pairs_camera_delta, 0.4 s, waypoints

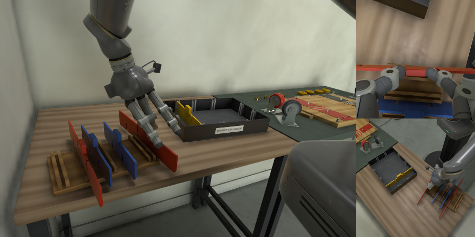R -96 14 641, 22 81 55, 60 33 -73, 35, tips 0 -30 176, 30 125 157, 0 28 178, -30 123 159. Camera 367, 7 -92 -40

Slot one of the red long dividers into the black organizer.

position x=+2 y=-23 z=-10 grip=-18 thumb thumb_x=+0 thumb_y=+26 thumb_z=-10 index index_x=+0 index_y=-12 index_z=+9 middle middle_x=+0 middle_y=-39 middle_z=-17 ring ring_x=+0 ring_y=-12 ring_z=+9
